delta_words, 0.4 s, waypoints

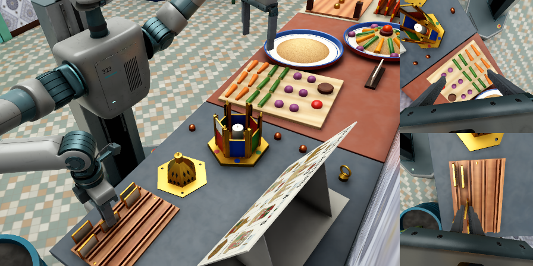R -305 755 515, 0 100 0, 70 0 -72, 14. L 155 552 1076, 0 100 1, -48 -1 88, 128. Base. Camera 794, -5 67 74, 100 8 0

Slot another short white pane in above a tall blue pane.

R right 1 down 6 away 1 tipaway 0 L right 0 tipaway 0 B500500500
